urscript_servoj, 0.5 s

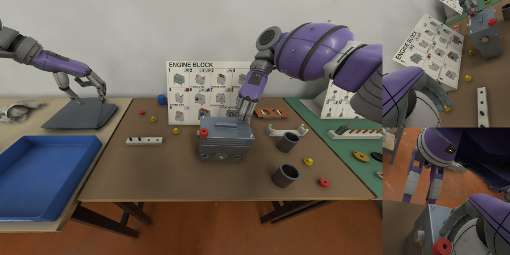R joints 127 31 -99 54 132 -109 -118, 533 -194 978, -3 1 -100, -83 56 3, 30, tips 15 24 124, 24 69 125, 6 69 125, -10 40 66. L joints 127 67 -82 83 116 -77 -43, 537 322 1042, 0 0 -100, -50 86 0, 38, tips 15 -21 124, 23 -73 126, 7 -74 125, -10 -40 66. Torso joints 382. Base. Head 0 45. Camera 183 0 1264, 71 0 -71, 0 -100 0
servoj([2.2102, 0.5367, -1.7347, 0.9435, 2.2985, -1.9040, -2.0522]) # right
rq_move(175) # right
set_thumb([0.015, 0.024, 0.124]) # right
set_index([0.024, 0.069, 0.125]) # right
set_middle([0.006, 0.069, 0.125]) # right
set_ring([-0.010, 0.040, 0.066]) # right
servoj([2.2120, 1.1695, -1.4342, 1.4417, 2.0308, -1.3495, -0.7582]) # left
rq_move(155) # left
set_thumb([0.015, -0.021, 0.124]) # left
set_index([0.023, -0.073, 0.126]) # left
set_middle([0.007, -0.074, 0.125]) # left
set_ring([-0.010, -0.040, 0.066]) # left
set_torso([0.382])
set_base([0.000, 0.000, 0.0000])
set_head([-0.0001, 0.7847])

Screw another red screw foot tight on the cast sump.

servoj([2.2069, 0.5050, -1.7356, 0.9089, 2.2693, -1.9512, -2.1081]) # right
rq_move(177) # right
set_thumb([0.015, 0.025, 0.125]) # right
set_index([0.024, 0.067, 0.126]) # right
set_middle([0.006, 0.066, 0.125]) # right
set_ring([-0.010, 0.040, 0.065]) # right
servoj([2.2115, 1.1696, -1.4340, 1.4414, 2.0318, -1.3491, -0.7586]) # left
set_ring([-0.010, -0.040, 0.065]) # left
set_base([0.000, 0.000, -0.0001])
set_head([0.0000, 0.7830])
